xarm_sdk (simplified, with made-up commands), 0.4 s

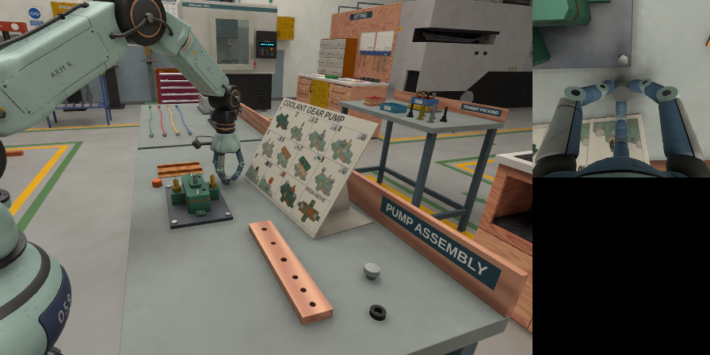R 458 376 27, -1 0 -100, 52 85 0, 27, tips 0 -20 147, 18 11 147, -20 12 147. Base. Camera 263 -536 409, 32 87 -38, 94 -33 2
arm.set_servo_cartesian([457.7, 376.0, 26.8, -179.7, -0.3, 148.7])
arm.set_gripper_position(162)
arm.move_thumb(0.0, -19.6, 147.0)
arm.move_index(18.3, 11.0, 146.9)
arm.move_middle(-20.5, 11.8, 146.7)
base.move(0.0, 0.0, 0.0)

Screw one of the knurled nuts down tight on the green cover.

arm.set_servo_cartesian([457.6, 376.0, 26.4, -179.7, -0.3, 148.7])
arm.set_gripper_position(58)
arm.move_thumb(0.0, -6.5, 140.6)
arm.move_index(2.1, 0.7, 137.5)
arm.move_middle(-4.2, 2.7, 138.5)
base.move(0.1, 0.1, 0.0)
